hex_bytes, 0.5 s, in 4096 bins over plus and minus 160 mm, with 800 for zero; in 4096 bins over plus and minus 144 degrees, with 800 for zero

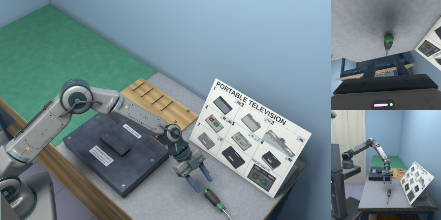R 130 1185 685, 55 67 -51, 74 -11 66, 52. Base. Camera 1286, -1 75 66, 100 1 0

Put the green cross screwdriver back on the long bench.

6D16AE4F376E869847878800800800
